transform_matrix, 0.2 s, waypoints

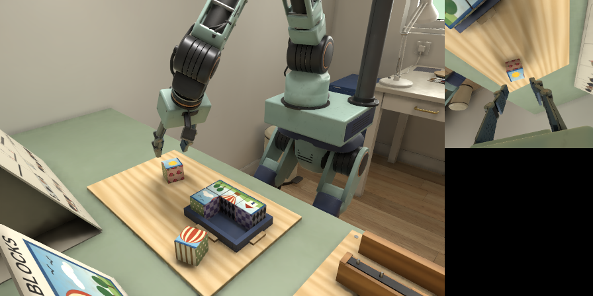R 473 -101 106, -10 -54 -84, 96 -27 6, 57. Base. Camera 860 475 453, -62 -64 -46, -71 71 -2
matrix: 0.260 0.961 -0.099 0.473 0.799 -0.271 -0.537 -0.101 -0.543 0.060 -0.838 0.106; gripper: 0.057
base: 0.000 0.000 0.000

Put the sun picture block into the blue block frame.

matrix: 0.282 0.959 -0.010 0.471 0.871 -0.260 -0.417 -0.104 -0.403 0.109 -0.909 0.108; gripper: 0.060
